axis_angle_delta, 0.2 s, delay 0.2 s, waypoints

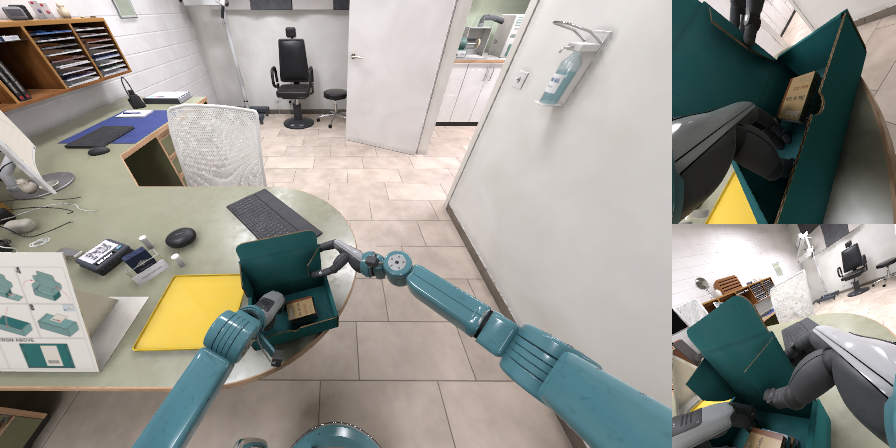R 501 65 879, -27 90 -34, 96 29 3, 36, tips 15 17 124, 21 67 125, 4 69 125. L 404 172 769, 9 16 -98, -96 27 -5, 26, tips 14 -26 125, 21 -67 126, 4 -68 125. Base. Camera 144 0 1376, 72 1 -70, 1 -100 0

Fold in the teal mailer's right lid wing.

right position: 0.2 0.0 -0.2; rotation: -0.47 0.54 -0.70 0.2; gripper: 2.9; thumb: 0.0 0.1 0.0; index: 0.0 -0.7 0.0; middle: 0.0 -0.8 0.0
left position: 0.0 0.1 -1.7; rotation: -0.60 -0.78 0.19 0.6; gripper: 1.2; thumb: 0.8 -0.5 0.0; index: 0.0 -0.1 -0.1; middle: 0.0 0.0 0.0
base: 0.0 0.0 0.0
